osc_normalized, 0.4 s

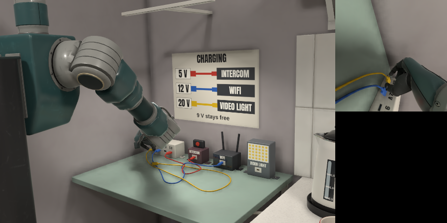R 744 25 37, 64 -20 -74, 28 96 -1, 13, tips 15 28 124, 15 67 125, 7 43 72, -10 41 64, -22 39 59. Base. Camera -595 -589 455, 92 36 -17, 35 -93 -5

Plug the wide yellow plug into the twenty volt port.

[-0.146, 0.046, 0.197, 0.000, 0.000, 0.000, 0.62, 0.002, 0.007, -0.001, 0.000, 0.000, 0.000, -0.006, -0.001, 0.013, 0.000, -0.007, 0.005, 0.000, 0.000, 0.000, 0.001, 0.000, -0.001]
